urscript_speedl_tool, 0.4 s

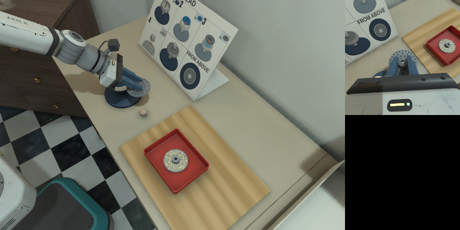R -109 554 491, 71 70 7, 10 -1 -99, 23. Camera 709, 1 83 55, 100 -1 0

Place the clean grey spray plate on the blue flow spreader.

speedl(in_tool([-0.099, -0.175, -0.095, 0.26, 0.01, -0.26]), a=5)
rq_move(255)
